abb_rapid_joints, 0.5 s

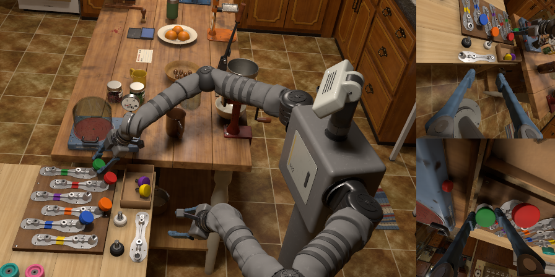R joints 82 51 -99 80 77 -64 41, 711 -409 16, 51 -14 -85, -24 92 -30, 46. L joints 103 42 -116 129 -141 41 78, 484 10 122, 40 -58 -70, -45 -80 40, 53. Camera 712 994 1346, -22 -73 -65, -97 21 9
T_ROB_R: MoveAbsJ [82.5,50.9,-99.1,80.2,77.4,-63.8,40.9], vmax, fine, tool0;
T_ROB_R: g_MoveTo 45.8;
T_ROB_L: MoveAbsJ [103.0,42.0,-115.8,128.9,-141.3,41.3,78.0], vmax, fine, tool0;
T_ROB_L: g_MoveTo 53.5;

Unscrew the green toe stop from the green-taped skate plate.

T_ROB_R: MoveAbsJ [86.7,51.1,-107.3,83.6,70.4,-59.9,-23.1], vmax, fine, tool0;
T_ROB_R: g_MoveTo 37.3;
